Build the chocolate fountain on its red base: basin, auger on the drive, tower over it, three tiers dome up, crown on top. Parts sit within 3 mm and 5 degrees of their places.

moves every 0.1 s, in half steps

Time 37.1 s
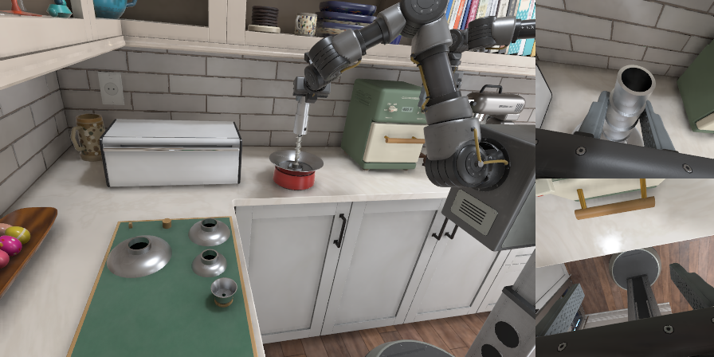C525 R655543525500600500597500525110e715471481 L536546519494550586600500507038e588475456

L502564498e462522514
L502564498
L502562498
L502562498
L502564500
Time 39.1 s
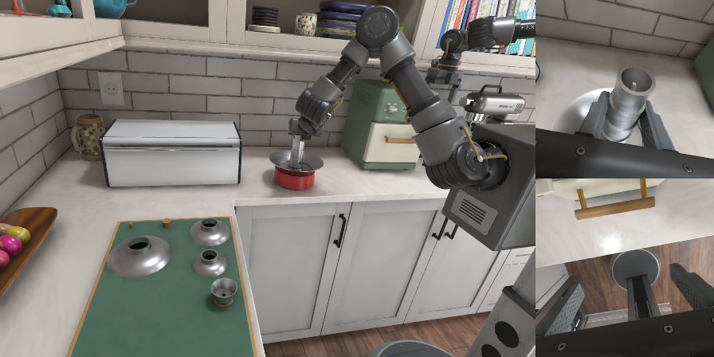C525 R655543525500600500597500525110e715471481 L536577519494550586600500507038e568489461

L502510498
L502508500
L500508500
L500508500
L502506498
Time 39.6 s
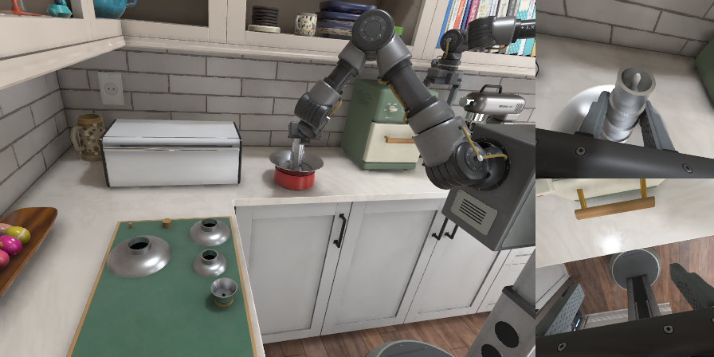C525 R655543525500600500597500525110e715471481 L536580519494550586600500507038e567491462

L502502498
hold
hold
hold
L502502500500500500519
hold
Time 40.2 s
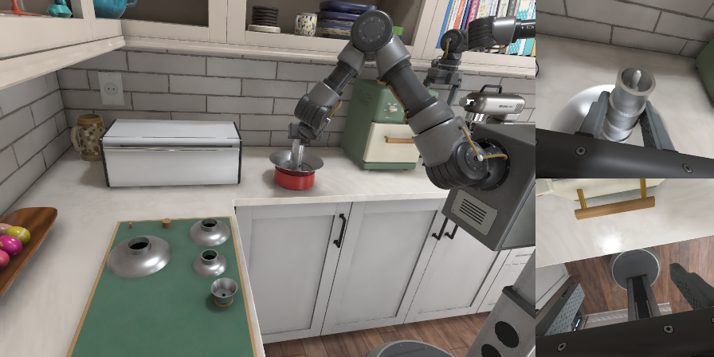C525 R655543525500600500597500525110e715471481 L536580519494550587600500507040e566491462

hold
hold
hold
hold
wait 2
L500496492500500500526
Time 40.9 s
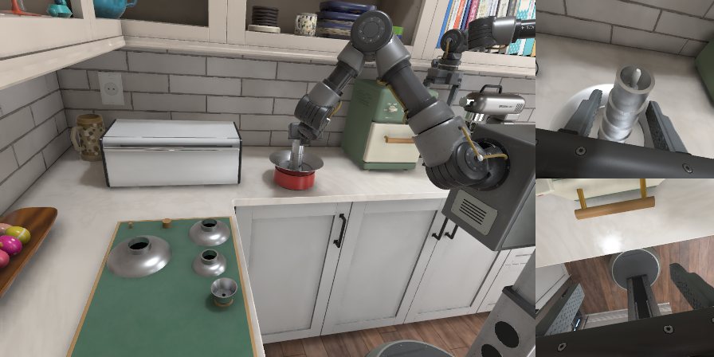C525 R655543525500600500597500525110e715471481 L536580519494550586600500507057e566491462

L501490477
L502478454
L500472433500498500500
L481478414498492498500
L457490405496484499500
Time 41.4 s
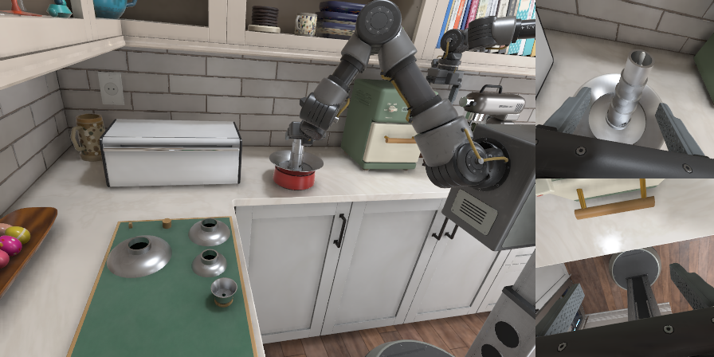C525 R656543525500600500597500525110e715471481 L534576504491551586599500510083e565486453

L435506408496476499500e473494440
L422518413496472499500e467504450
L416524414494470499500e467510460
L414524414494468499500e470512468
L416522416493468497500
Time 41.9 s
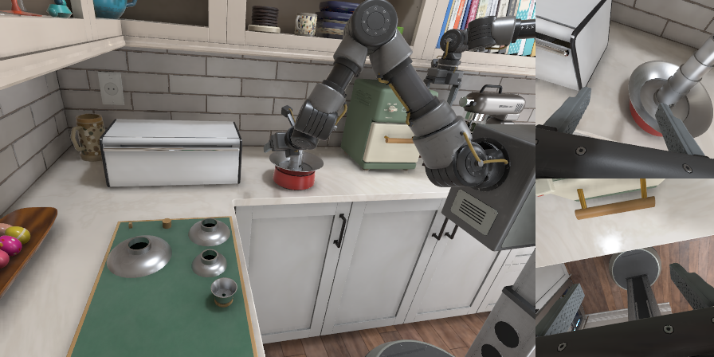C525 R655543525500600500597500525110e715471481 L514580482471555579594500535083e557487441

L418522416493470497500
L418522414493470497500
L418524414496468499500
L416524414496468499500
L418524414495468497500e473522477
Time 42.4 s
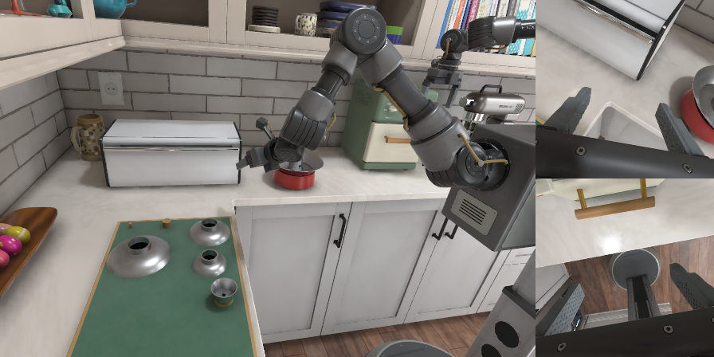C525 R655543525500600500597500525110e715471481 L492586460453559566581500558083e550493435

L420520413495470497500e475520479
L420520413495468497500e475524481
L420522413495468497500e476526485
L420522413495468497500e474528485
L417522412495468497500e474530483
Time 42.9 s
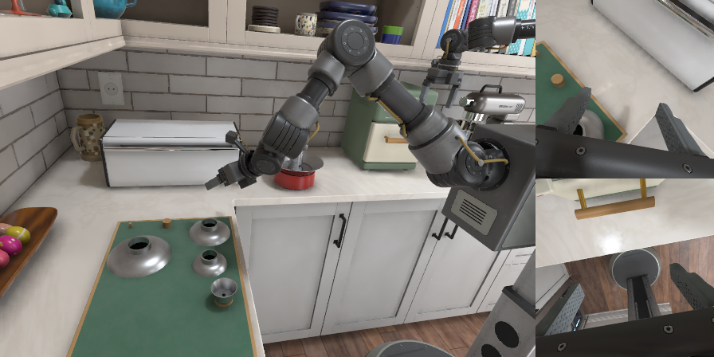C525 R655543525500600500597500525110e715471481 L472592438440563549563500578083e543499430

L420522413495470497500
L422522413495470495500
L421522411497468495500
L419522411497468497500
L420522413497468497500
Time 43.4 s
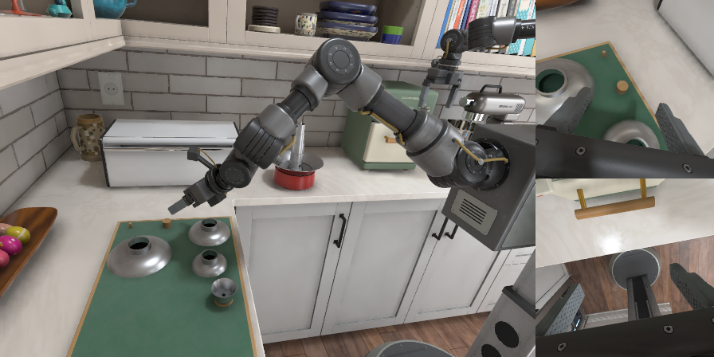C525 R655543525500600500597500525110e715471481 L452598416433567530541500591083e536509424

L422522415497468497500e476542464
L424520414497468497500
L432518423497472497500
L442514433499476496500
L459510452500482498500
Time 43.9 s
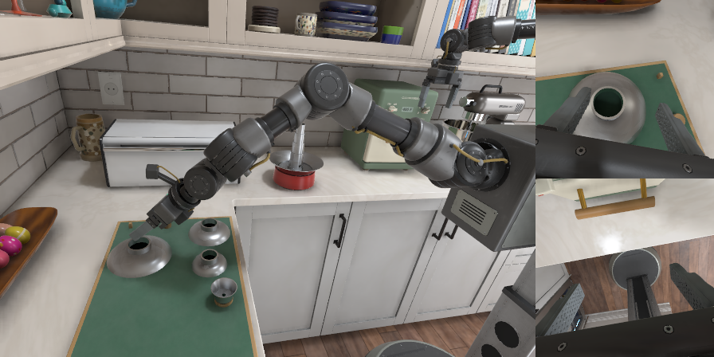C525 R655543525500600500597500525110e715471481 L435603396430571513518500598083e530520415

L473506471500488498500
L487502486
hold
hold
hold
hold
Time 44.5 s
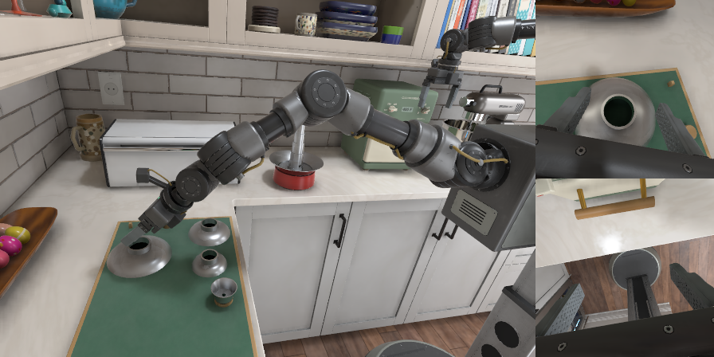C525 R655543525500600500597500525110e715471481 L432603394430571511515500599083e529523412

L498510498500500500490
L498520498
L498536498
L498544498
L500540498
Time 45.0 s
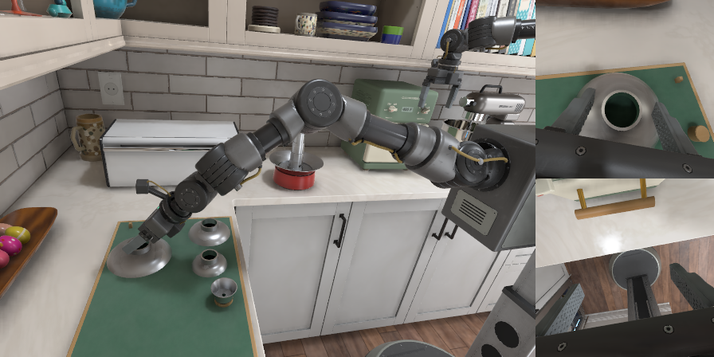C525 R655543525500600500597500525110e715471481 L431611393431571511515500599073e527528411

L502526500
L500510502
L502504500
hold
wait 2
L500498500500500500460
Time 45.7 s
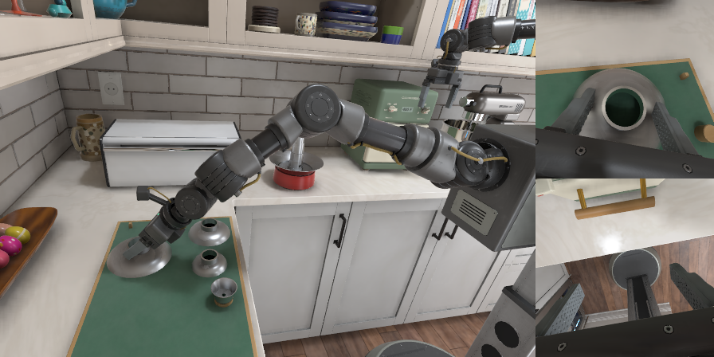C525 R655543525500600500597500525110e715471481 L431613393430571511515500599073e527530410

L500498500500500500460
L502498500500500500460
L502500500500500500460
L502500500500500500490
L500500500500500500490
L500500500500500500490
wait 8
L500490500
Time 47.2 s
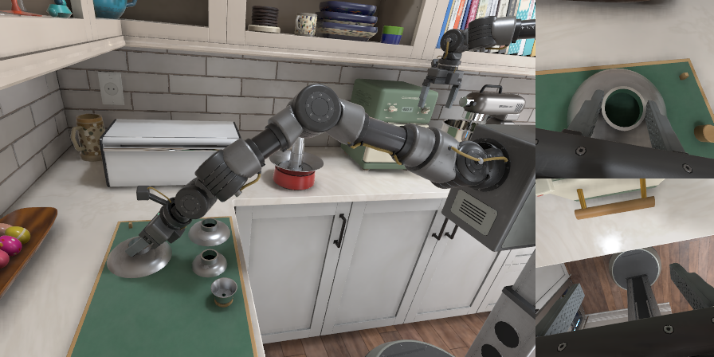C525 R655543525500600500597500525110e715471481 L431613393430571511515500599053e527530410

L500476502
L501450506
L505430513498502502500
L514414534498506502500e520438524
L521414557500512500500
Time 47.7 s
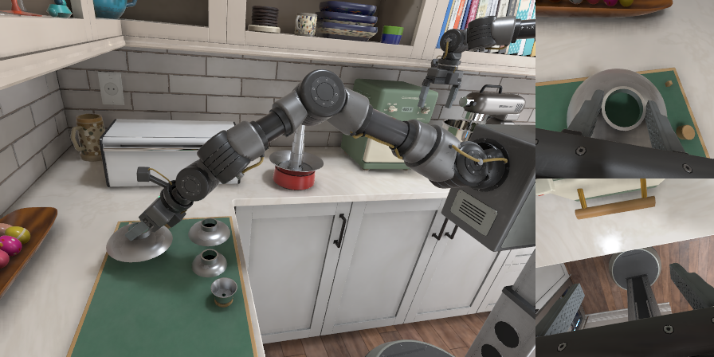C525 R655543525500600500597500525110e715471481 L432601396430571511516500599053e529521414

L528424580500516500500
L532436589500516500500
L533442597500518500500
L535444597500518498500
L535444597500518498500
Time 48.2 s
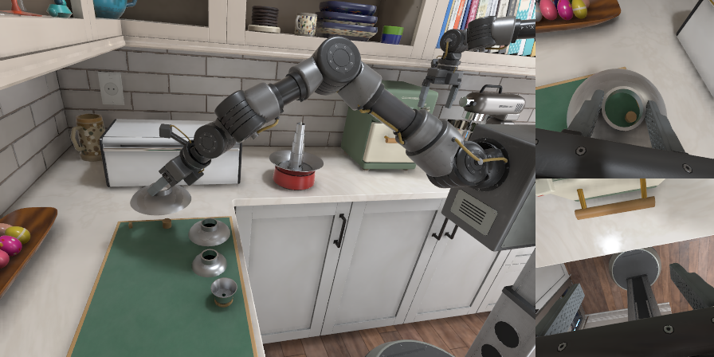C525 R655543525500600500597500525110e715471481 L440585418433571521530501595053e537507427

L535442595502518500500
L535442595502520500500
L535442595500520500500e539460537
L535442597500518500500e541460536
L535442597500518500500e540464534
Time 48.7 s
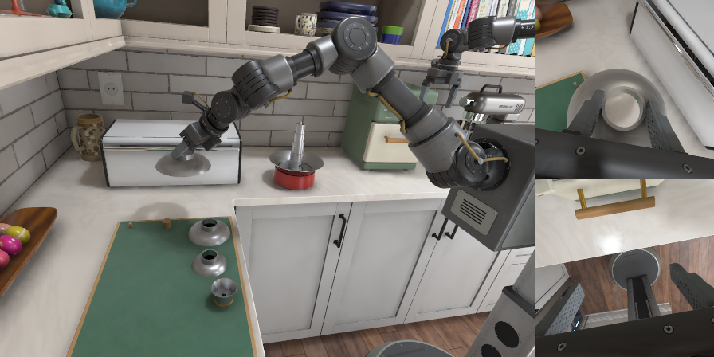C525 R655543525500600500597500525110e715471481 L449570442437571532545500589053e547496438

L537442596500518500500
L541446595500520500500
L545448593502520500500
L551450591502520500500
L556454590500520500500
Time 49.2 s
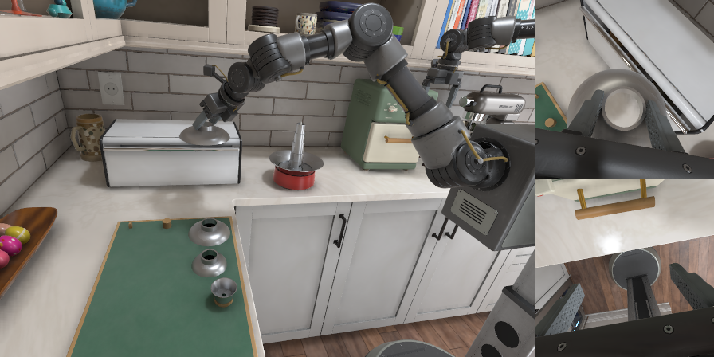C525 R655543525500600500597500525110e715471481 L459557466443571542559500580053e558489447

L564458588500520500500
L572464587500522500500
L578468583500522500500e552474523
L583474578500522500500
L588478573500522500500
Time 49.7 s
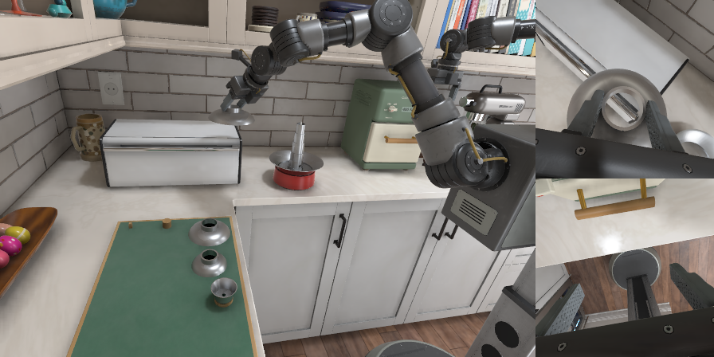C525 R655543525500600500597500525110e715471481 L477549488452571551573500568053e571483454

L595484567500522500500
L600490564500524500500
L603496557500522500500e562482519
L606500553500522498500
L605502549500522498500
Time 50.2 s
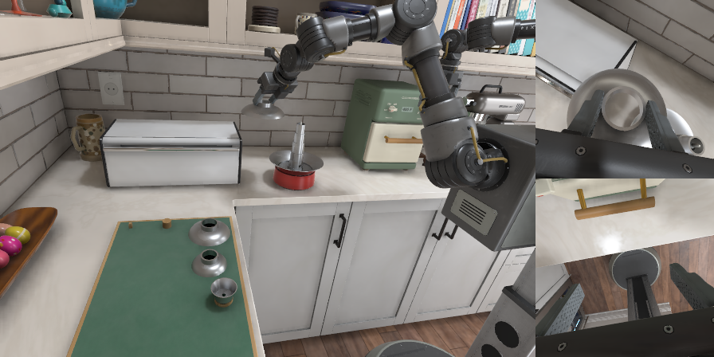C525 R655543525500600500597500525110e715471481 L502547503462571560585501553053e587478461

L607504548502522498500
L605504549502520500500
L604506547500520500500e563492517
L596514545500520500500e555496517
L581526535500516500500e541504518
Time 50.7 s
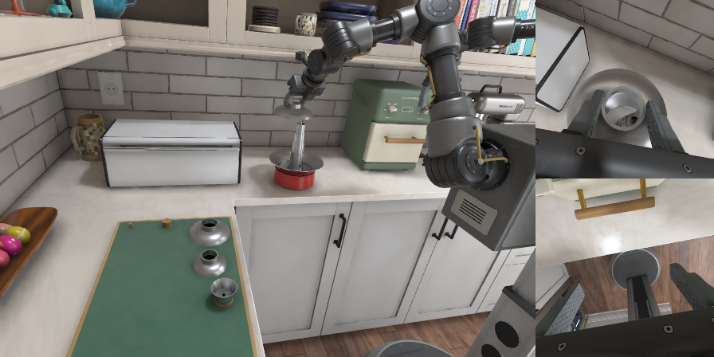C525 R655543525500600500597500525110e715471481 L528549515474571566593500537053e603477466

L552544521500510498500
L523554509
L505548503500502500500
L500534498
L500516498
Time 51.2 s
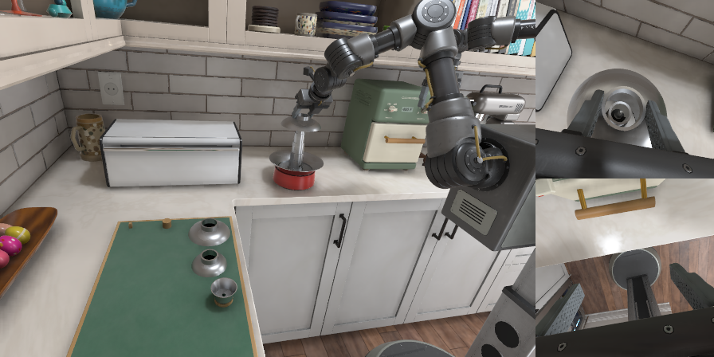C525 R655543525500600500597500525110e715471481 L535560518477571567595500532053e604480472

hold
hold
hold
hold
L500510498
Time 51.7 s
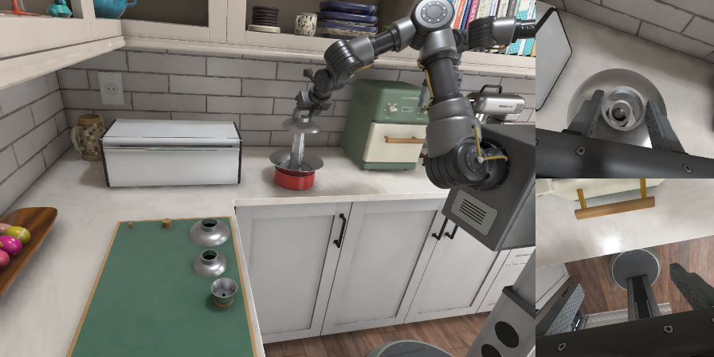C525 R655543525500600500597500525110e715471481 L535561518477571567595500532053e604481472

L502524498
L502544498
L500558500
L500564500e470526521
L500560500
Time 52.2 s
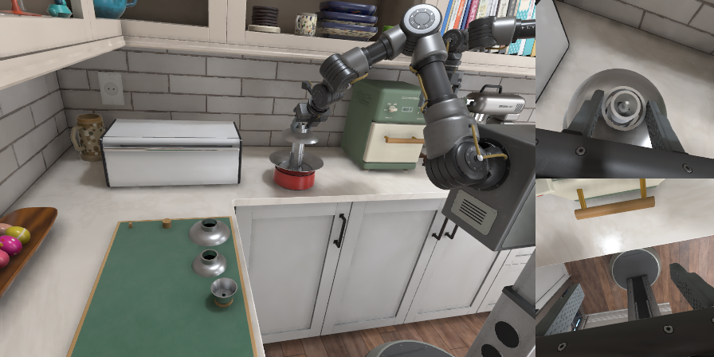C525 R655543525500600500597500525110e715471481 L535572518477571567595500532053e599486476

L502546498
L502530498
hold
hold
hold
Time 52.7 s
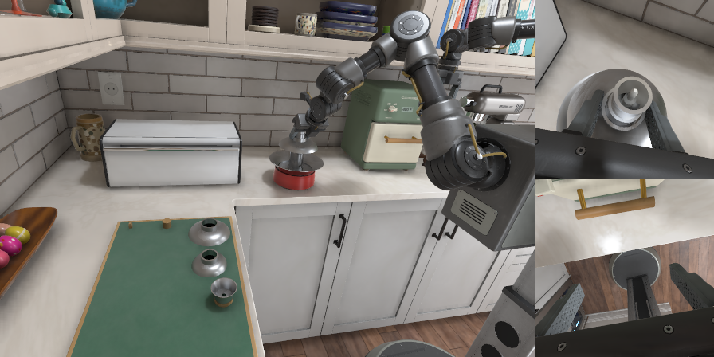C525 R655543525500600500597500525110e715471481 L535579518477571567595500532053e596489479

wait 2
L500500500
L502502500
L502506500
L502508500
L500508500
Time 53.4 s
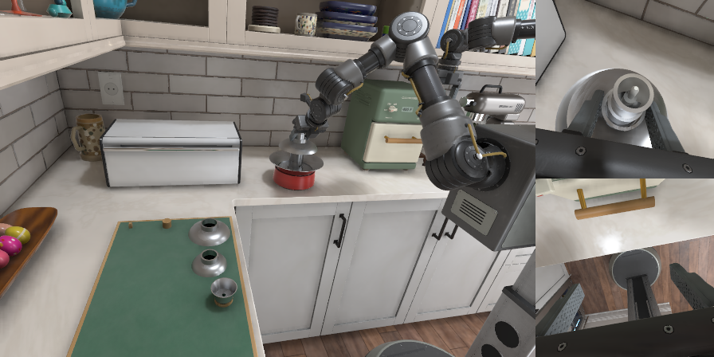C525 R655543525500600500597500525110e715471481 L535580518477571567595500532053e595490480

L500508500
L500510498
L500510498
L500510500
L502510500
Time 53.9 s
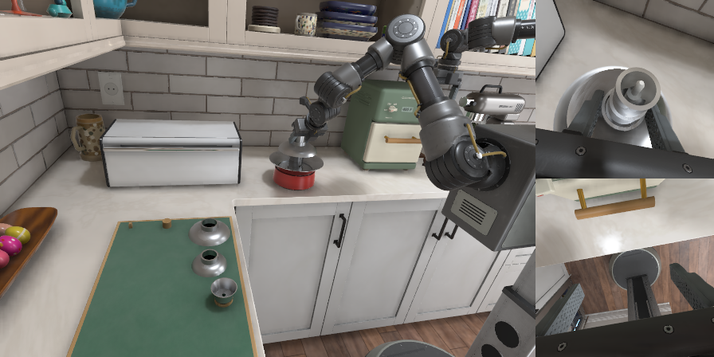C525 R655543525500600500597500525110e715471481 L535583518477571567595500532053e594491481

L502510500
L502508500
L500508500
L500510500
L500510500
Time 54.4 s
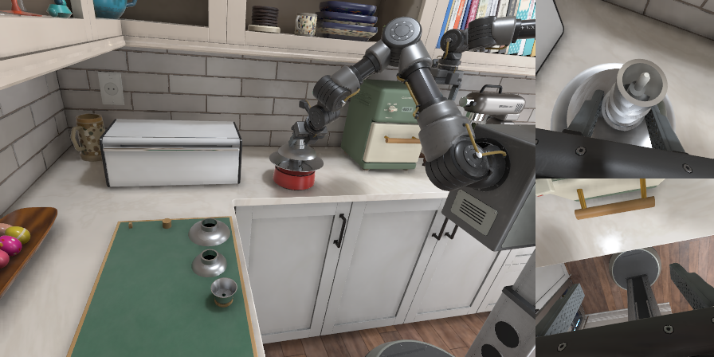C525 R655543525500600500597500525110e715471481 L535586518477571567595500532053e593493482

L502510500
L502510498
L502510498
L500510500
L500510500
